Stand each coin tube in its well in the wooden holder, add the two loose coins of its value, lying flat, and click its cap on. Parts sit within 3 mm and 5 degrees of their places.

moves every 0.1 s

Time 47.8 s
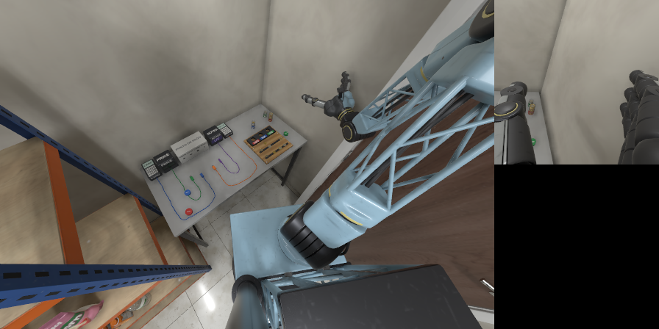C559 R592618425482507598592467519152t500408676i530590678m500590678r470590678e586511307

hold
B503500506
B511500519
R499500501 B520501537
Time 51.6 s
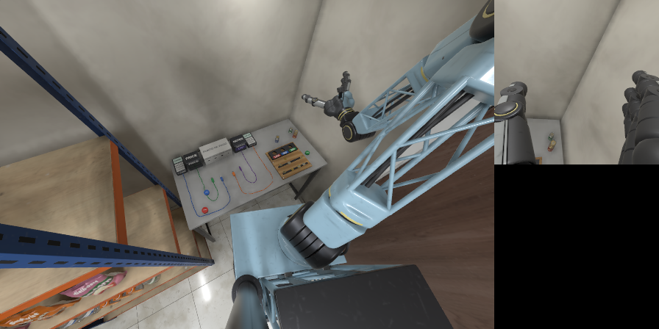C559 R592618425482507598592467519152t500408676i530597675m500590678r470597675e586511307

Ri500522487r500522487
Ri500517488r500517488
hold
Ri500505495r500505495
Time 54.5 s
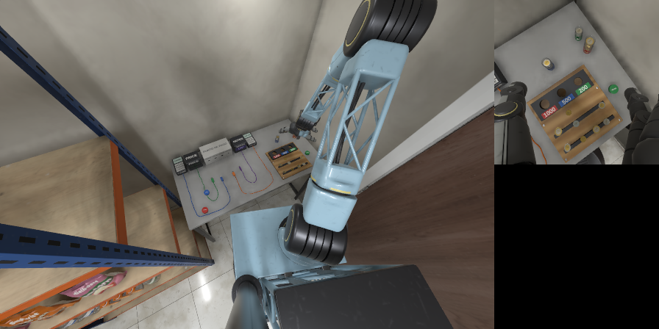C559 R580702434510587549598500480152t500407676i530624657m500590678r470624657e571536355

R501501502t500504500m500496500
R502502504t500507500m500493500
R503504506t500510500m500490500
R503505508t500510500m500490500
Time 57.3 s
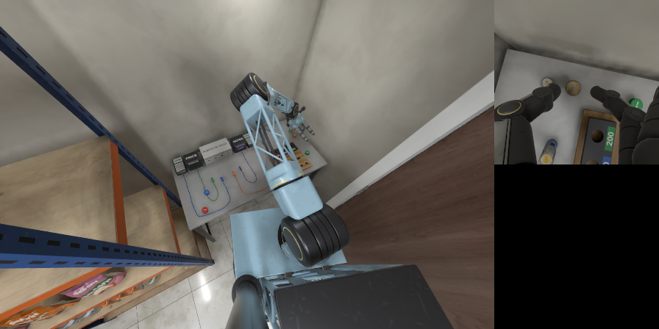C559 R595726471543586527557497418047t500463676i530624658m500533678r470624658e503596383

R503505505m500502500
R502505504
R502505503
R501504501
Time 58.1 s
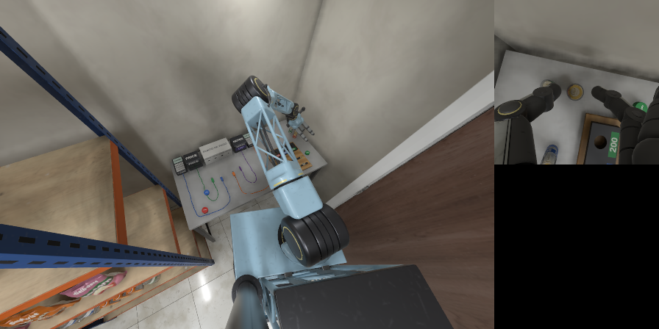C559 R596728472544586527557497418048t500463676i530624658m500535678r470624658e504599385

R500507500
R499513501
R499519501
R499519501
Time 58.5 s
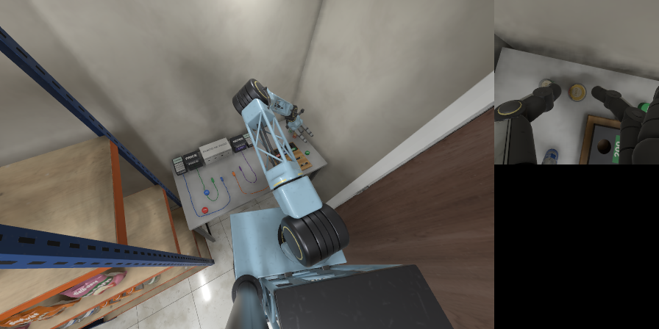C559 R595732473544586527557497418048t500463676i530624658m500535678r470624658e505602385

R500518499
R500514500
R500508499
hold
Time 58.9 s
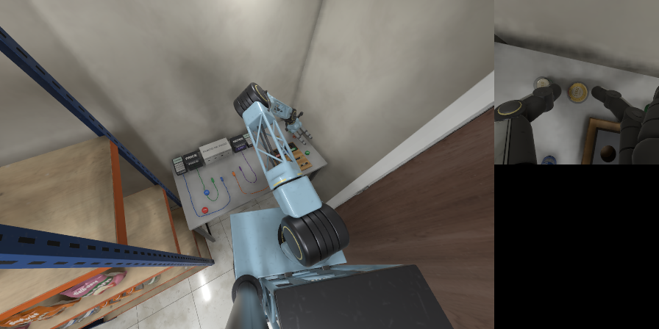C559 R595738473544586527557497418048t500463676i530624658m500535678r470624658e506607386

hold
R500500500
hold
Rt500503500m500496500
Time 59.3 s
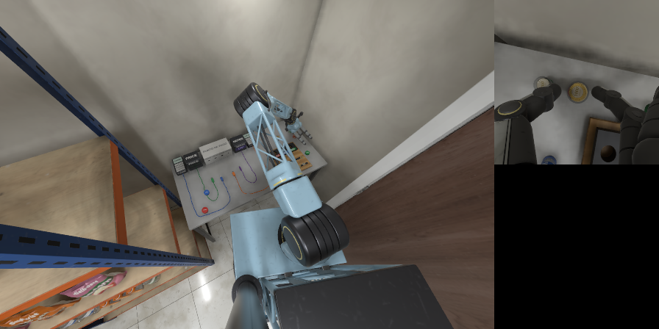C559 R595738473544586527557497418048t500463676i530624658m500534678r470624658e506607386

Rt500507500m500493500
Rt500510500m500490500
Rt500501500m500497499
Rt500507499i500499501m500488497r500499501
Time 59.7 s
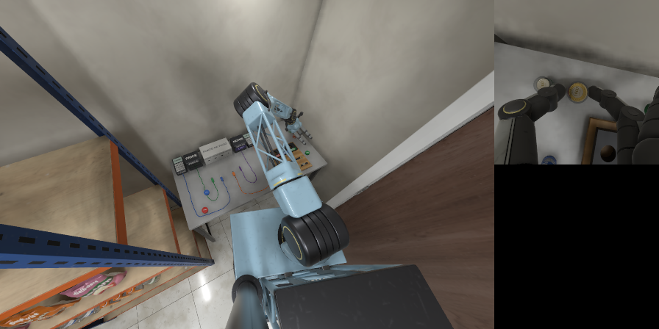C559 R595738473544586527557497418035t500470676i530624658m500527678r470624658e506607386

Rt500502500i500501499m500499500r500501499
Rt500505500m500501500
Rt500503499i500501499m500495499r500501499
Rt500510497i500497502m500483494r500497502
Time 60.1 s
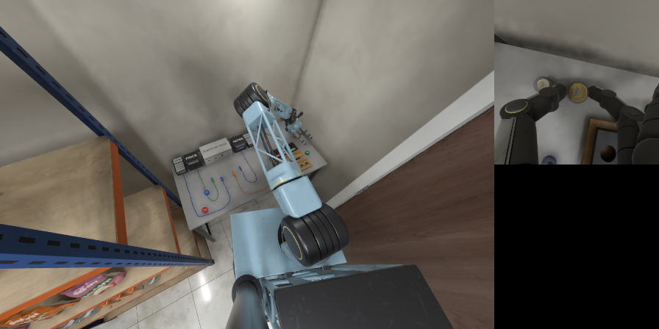C559 R595738473544586527557497418030t500473675i530623659m500526678r470623659e506607386

Rt500515494i500494505m500473489r500494505
R500499500t500516494i500491507m500474490r500491507
R500497500t500517494i500493505m500474490r500493505
R499491499i500495503r500495503
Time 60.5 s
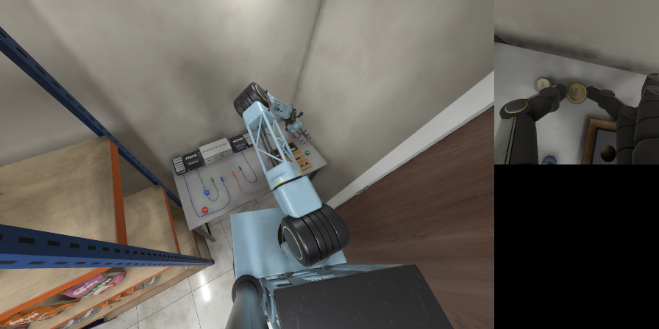C559 R595738473544586527557497418027t500473675i530611669m500523677r470611669e506607386

R496483496i500498501r500498501
R489479489500497500500
R479479478500492500500
R473484470500488500500
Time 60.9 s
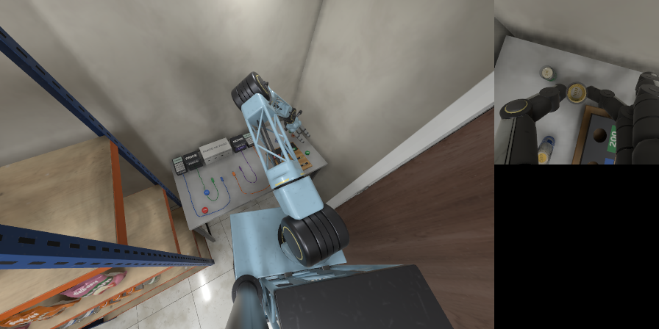C559 R590730467542586531563497422027t500473675i530603673m500523677r470603673e505595384

R472490468499486500500
R473495470499485500500
R473497471499484501500
R472496470499482501500
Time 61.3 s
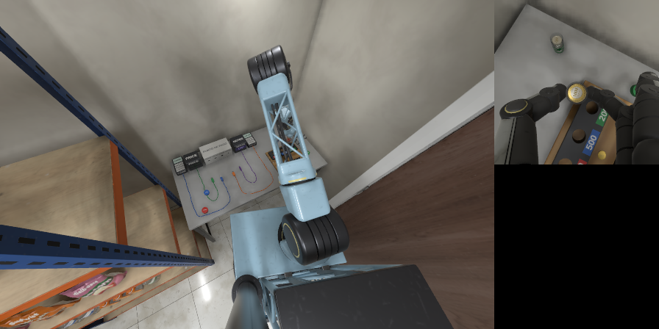C559 R579728455535586538578496438027t500473675i530603673m500523677r470603673e518572380

R470496468499481501500
R466496465500479501500e556467490
R463496462500477502500e550473490
R463496461500477502500e540479490
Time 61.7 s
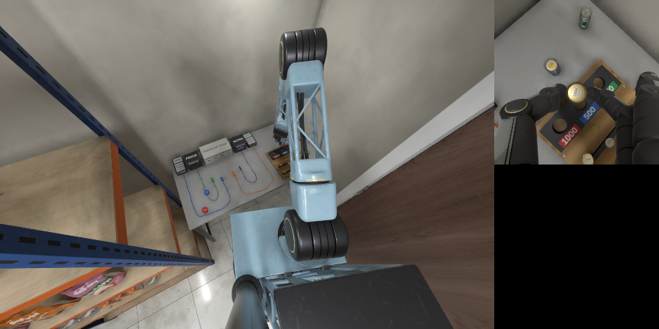C559 R564727441522586547593496464027t500473675i530603673m500523677r470603673e538559376

R465498463499480502500e529486492
R470502468499487501500e515493496
R476504474499492501500e504498499
R484508482e499504502
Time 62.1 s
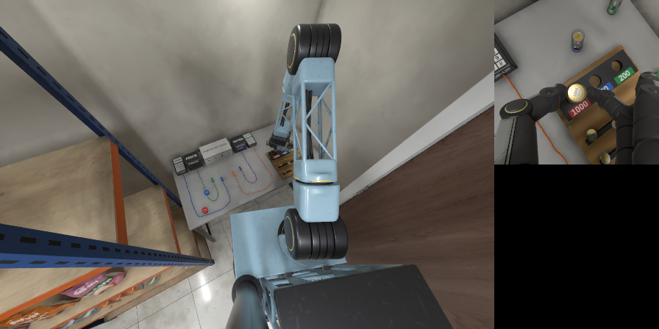C559 R553728429513586550598496481027t500473675i530603673m500523677r470603673e544555374

R491509489
R496507496
R499504499
R500502499
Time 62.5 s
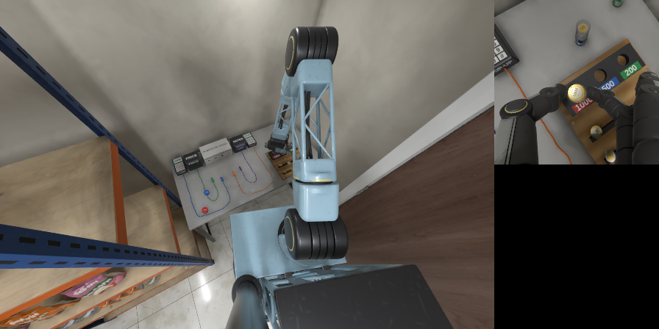C559 R551730427513586549598497481027t500473675i530603673m500523677r470603673e544557375

hold
hold
hold
R501500500
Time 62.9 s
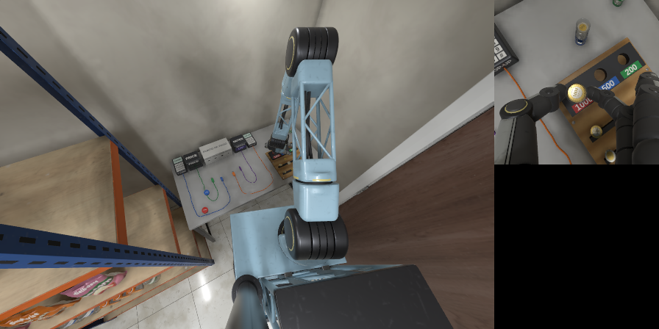C559 R551730427513586549598497481027t500473675i530603673m500523677r470603673e544557375

R503501501
R503502500
R502503500
R500503500
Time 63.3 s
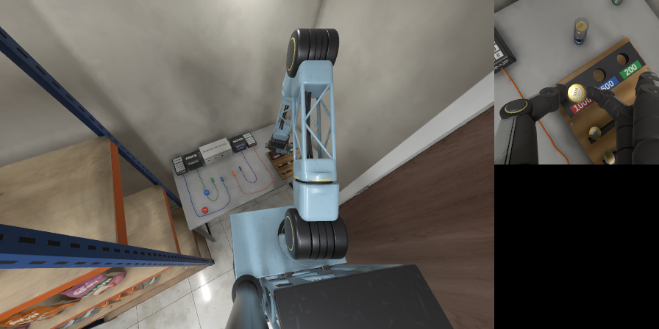C559 R552732427513586549598497481027t500473675i530603673m500523677r470603673e545558376

R500502500
R500502500
R500502499
R500504500
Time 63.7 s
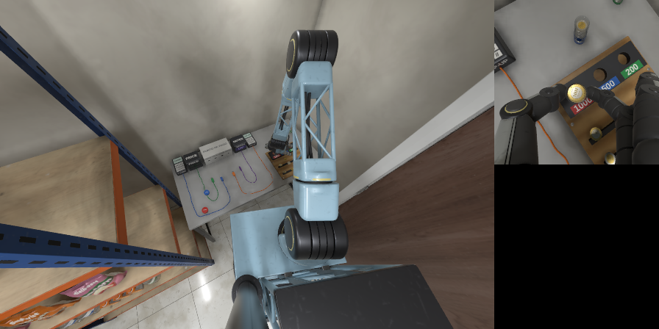C559 R552733427513586549598497481027t500473675i530603673m500523677r470603673e545559377

R500506500
R500506501
R500504499
R500503499
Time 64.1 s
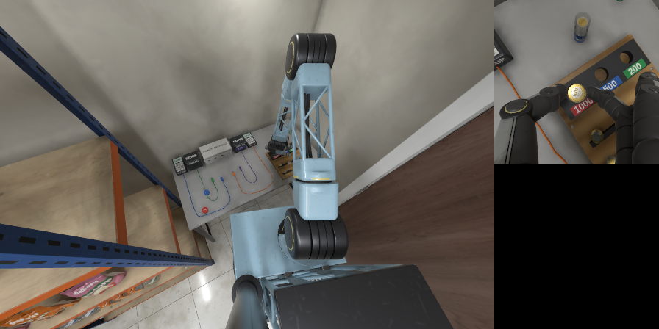C559 R552735427513586549598497481027t500473675i530603673m500523677r470603673e545561378

hold
hold
hold
Rt500513496i500504498m500481494r500504498
Rt500504499i500501499m500493499r500501499
